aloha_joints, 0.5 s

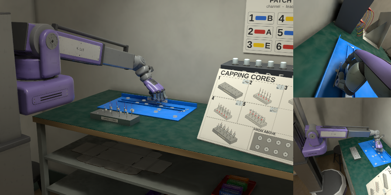R joints -6 75 245 -37 -77 112, 784 -30 816, 14 3 -99, -6 -100 -3, 0, tips 18 34 104, 18 62 104, 6 36 87, -9 32 78, -18 32 70. Torso joints 703. Base. Camera -752 -1071 1341, 78 57 -26, 59 -81 0
[-0.109, 1.310, 0.245, -0.643, -1.347, 1.955, 0.00, 0.018, 0.034, 0.104, 0.018, 0.062, 0.104, 0.006, 0.036, 0.087, -0.009, 0.032, 0.078, -0.018, 0.032, 0.070, 0.703, 0.000, 0.000, 0.000]

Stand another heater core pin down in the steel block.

[-0.106, 1.314, 0.256, -0.644, -1.344, 1.942, 0.01, 0.018, 0.033, 0.104, 0.018, 0.061, 0.104, 0.006, 0.036, 0.087, -0.009, 0.031, 0.078, -0.018, 0.032, 0.070, 0.703, 0.000, 0.000, 0.000]
